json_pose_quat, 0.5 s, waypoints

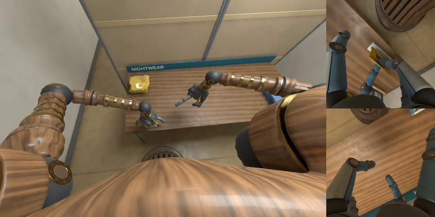R 501 -308 229, 9 17 -98, 96 25 13, 50, tips 0 -35 179, 146 0 158, 0 35 179, -146 0 158. L 419 48 91, 0 0 -100, -100 7 0, 0, tips 0 9 178, 116 0 177, 0 -9 179, -115 0 177. Base. Camera 99 -13 971, 44 -7 -89, -16 -99 0
{"right": {"position": [0.501, -0.308, 0.229], "rotation": [0.017, -0.605, -0.790, -0.095], "gripper": 0.050, "thumb": [0.000, -0.035, 0.179], "index": [0.146, 0.000, 0.158], "middle": [0.000, 0.035, 0.179], "ring": [-0.146, 0.000, 0.158]}, "left": {"position": [0.419, 0.048, 0.091], "rotation": [0.002, 0.683, -0.730, 0.000], "gripper": 0.000, "thumb": [0.000, 0.009, 0.178], "index": [0.116, 0.000, 0.177], "middle": [0.000, -0.009, 0.179], "ring": [-0.115, 0.000, 0.177]}, "base": [0.000, 0.000, 0.000]}

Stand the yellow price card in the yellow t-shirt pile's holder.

{"right": {"position": [0.501, -0.307, 0.229]}, "left": {"position": [0.420, 0.047, 0.084], "thumb": [0.000, 0.002, 0.174], "middle": [0.000, 0.002, 0.172], "ring": [-0.116, 0.000, 0.177]}}
